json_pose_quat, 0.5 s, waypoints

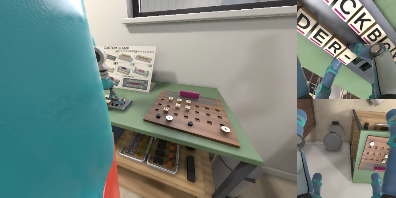R 450 -108 410, -1 0 -100, 0 100 0, 126, tips 0 -73 123, 72 0 123, 0 72 123, -72 0 123. L 159 556 28, 0 0 -100, 76 65 0, 18, tips 0 15 123, 96 0 109, 0 -17 123, -81 0 120. Base. Head 60 30. Camera 122 78 291, 43 75 -50, 87 -50 0
{"right": {"position": [0.450, -0.108, 0.410], "rotation": [0.003, 0.000, -1.000, -0.001], "gripper": 0.126, "thumb": [0.000, -0.073, 0.123], "index": [0.072, 0.000, 0.123], "middle": [0.000, 0.072, 0.123], "ring": [-0.072, 0.000, 0.123]}, "left": {"position": [0.159, 0.556, 0.028], "rotation": [0.002, 0.416, 0.910, -0.001], "gripper": 0.018, "thumb": [0.000, 0.015, 0.123], "index": [0.096, 0.000, 0.109], "middle": [0.000, -0.017, 0.123], "ring": [-0.081, 0.000, 0.120]}, "base": [0.000, 0.000, 0.000], "head": [1.046, 0.524]}

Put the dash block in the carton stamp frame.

{"left": {"position": [0.161, 0.554, 0.048], "gripper": 0.028, "thumb": [0.000, 0.021, 0.124], "index": [0.096, 0.000, 0.110], "middle": [0.000, -0.023, 0.124], "ring": [-0.082, 0.000, 0.120]}}
